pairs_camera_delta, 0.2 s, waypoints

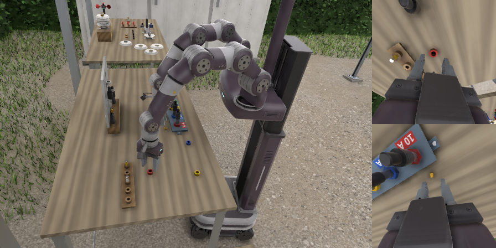R -120 -16 1294, 5 81 58, -12 58 -80, 34. L -149 171 1038, -8 80 59, 90 31 -30, 46. Base. Camera 815, 8 -80 -59

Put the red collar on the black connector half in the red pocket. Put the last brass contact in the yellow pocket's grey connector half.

R: position x=+1 y=-1 z=+2 | L: position x=+0 y=-1 z=+2 | base forward=+0 left=+0 turn_left=+0.0
